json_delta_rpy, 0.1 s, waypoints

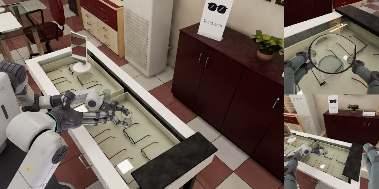R 519 -2 596, 30 84 -45, 94 -35 -3, 126, tips 0 -75 146, 12 74 147, -12 74 147. L 547 423 82, 81 6 -58, 7 -100 0, 64, tips 0 41 145, 12 -40 146, -12 -40 146. Camera 747 -497 1130, -8 74 -67, 99 13 2

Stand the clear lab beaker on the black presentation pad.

{"right": {"position": {"x": 0.1, "y": -0.4, "z": -0.1}, "rotation": {"roll": -0.1, "pitch": 0.1, "yaw": 0.3}}, "left": {"position": {"x": -0.3, "y": -0.4, "z": 25.6}, "rotation": {"roll": -0.1, "pitch": 0.0, "yaw": -0.9}, "grip": 0.39, "thumb": {"thumb_x": 0.0, "thumb_y": -19.5, "thumb_z": -2.9}, "index": {"index_x": 0.0, "index_y": 15.9, "index_z": -2.0}, "middle": {"middle_x": 0.0, "middle_y": 15.8, "middle_z": -2.0}}}
